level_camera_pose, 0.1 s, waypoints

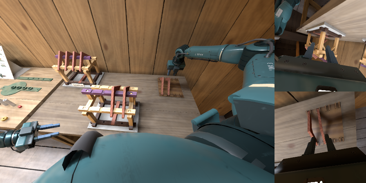R 268 443 584, 2 97 25, 100 0 -8, 32. L -421 487 171, 83 41 39, -42 0 91, 38. Base. Head -25 48. Camera 620, 0 74 67, 100 0 0
R567611396502597525600500492032 L395622293583541539458500591038 B500500500 E500500

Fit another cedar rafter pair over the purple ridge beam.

R569616398503596527600500492032 L395622293582541539458499591038 E505500
